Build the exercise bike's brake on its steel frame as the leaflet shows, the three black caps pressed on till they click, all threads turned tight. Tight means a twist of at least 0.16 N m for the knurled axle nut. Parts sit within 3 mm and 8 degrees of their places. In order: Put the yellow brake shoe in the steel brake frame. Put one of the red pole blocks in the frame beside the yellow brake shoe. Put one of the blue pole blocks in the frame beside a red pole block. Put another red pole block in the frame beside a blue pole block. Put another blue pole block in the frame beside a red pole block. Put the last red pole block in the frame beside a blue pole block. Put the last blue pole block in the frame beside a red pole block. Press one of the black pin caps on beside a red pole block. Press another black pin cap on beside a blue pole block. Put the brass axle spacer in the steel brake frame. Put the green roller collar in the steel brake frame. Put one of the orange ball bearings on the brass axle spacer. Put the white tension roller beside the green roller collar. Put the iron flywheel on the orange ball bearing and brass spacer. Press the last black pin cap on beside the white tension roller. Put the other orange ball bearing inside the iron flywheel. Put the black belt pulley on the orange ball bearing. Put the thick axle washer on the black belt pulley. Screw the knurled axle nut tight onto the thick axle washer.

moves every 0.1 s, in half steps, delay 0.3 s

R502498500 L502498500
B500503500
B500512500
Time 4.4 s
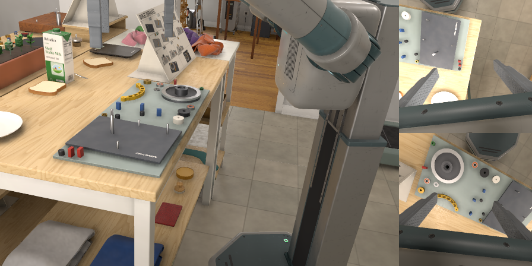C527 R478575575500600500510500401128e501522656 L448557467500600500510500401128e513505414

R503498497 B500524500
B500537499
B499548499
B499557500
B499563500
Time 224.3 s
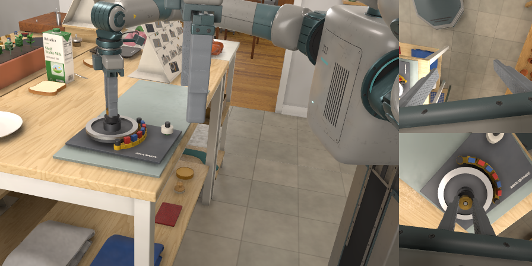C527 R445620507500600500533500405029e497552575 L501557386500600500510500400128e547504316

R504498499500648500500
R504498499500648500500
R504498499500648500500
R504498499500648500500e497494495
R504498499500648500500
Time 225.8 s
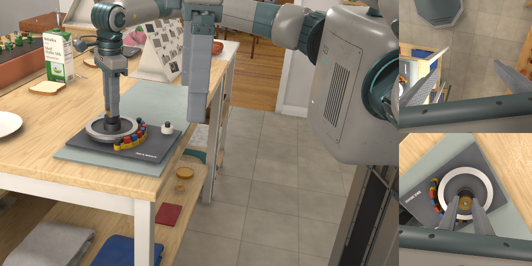C527 R445621507500600500445500584029e497550575 L501557386500600500510500400128e547505316

R502498500500648500500
R502498500500648500500
R502498500500648500500
R502498500500648500500
R502498500500646500500e497494495
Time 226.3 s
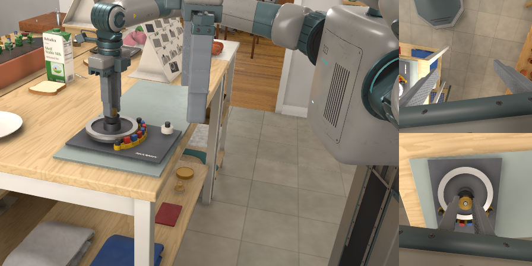C527 R445621507500600500550500587029e497549575 L501557386500600500510500400128e547505316

R502498500500620500500
R502498500500576500500
hold
hold
hold
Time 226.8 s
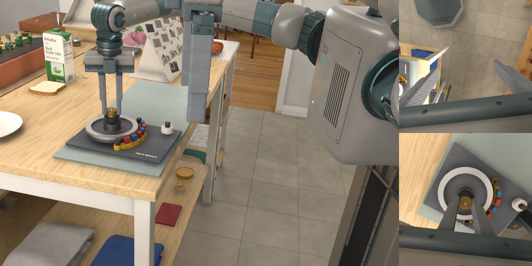C527 R445621507500600500599500510029e497548575 L501557386500600500510500400128e547504316

hold
R502498500500500500512
hold
hold
hold
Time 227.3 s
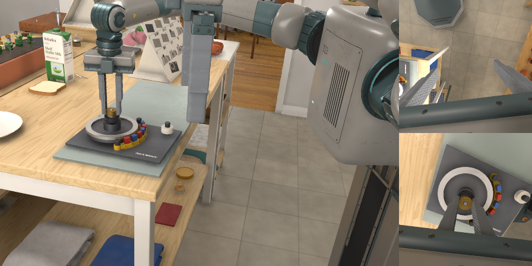C527 R445621507500600500600500501029e497548574 L501557386500600500510500400128e547504316

R502498502500490500500
R502498502500452500500
R502498502500408502500
R502498500500374502500
R502498500500360500500
R502498500500356500500e497506497
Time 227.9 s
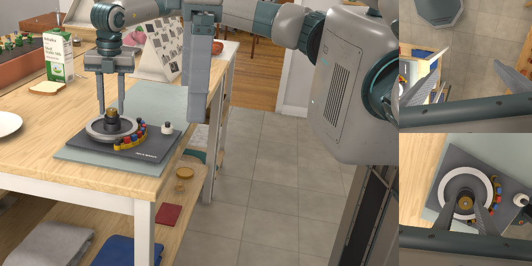C527 R445621507500600500599500513041e497548574 L501557386500600500510500400128e547505316

R502498500500354500500
R502498502500352500500
R502498502500352500500
R502498502500352500500e497504497
R502498500500354500500
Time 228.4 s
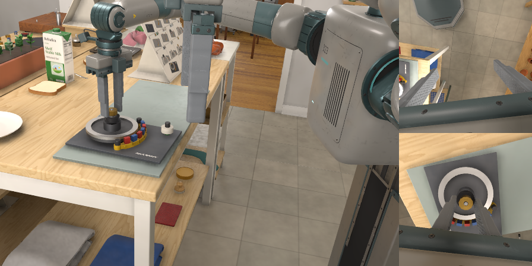C527 R445621507500600500547500588041e497549574 L501557386500600500510500400128e547504316

R502498500500354500500
R502500500500352500500
R502500500500352500500e500500498
R502498500500352500500
R502496500500354500500
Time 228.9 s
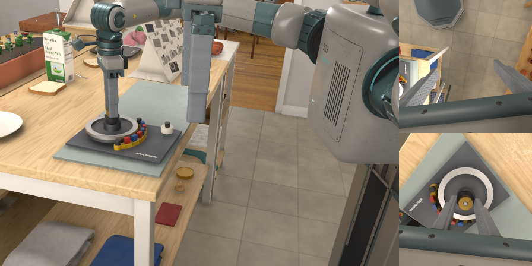C527 R445621507500600500451500587041e497550574 L501557386500600500510500400128e547504316

R502496502500354500500
R502498502500354500500
R502500502500352498500
R502500500500352498500e497504497
R502498500500352500500
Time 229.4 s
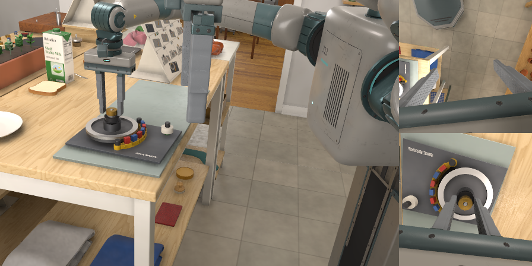C527 R445621507500600500400500505041e497550574 L501557386500600500510500400128e548505316

R502498500500352500500
R502498500500354500500
R502498500500354500500
R502498500500354500500e497498495
R502498502500352500500
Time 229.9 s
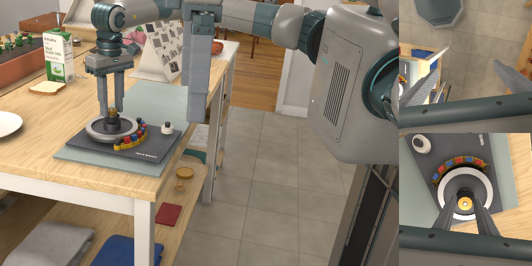C527 R445621507500600500435500424041e497551575 L501557386500600500510500400128e547504316

R502498502500362500500
R502496500500402500500
R502498500500446500500
hold
hold
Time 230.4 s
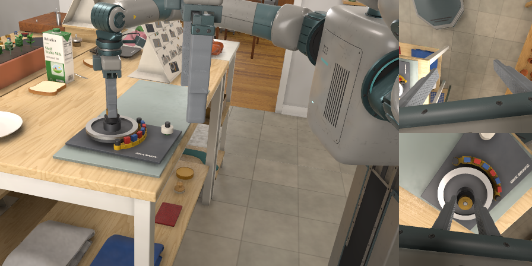C527 R445621507500600500537500407041e497551575 L501557386500600500510500400128e547505316

hold
R502498502500500500460
hold
hold
hold
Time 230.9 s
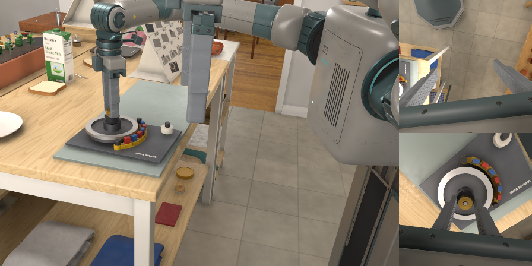C527 R445621507500600500550500414041e497552575 L501557386500600500510500400128e547505316

hold
R504498499500526500500
R504498499500566500500
R504498499500602500500
R504498499500624500500
R504498499500632500500e497494495
R504498499500636500500
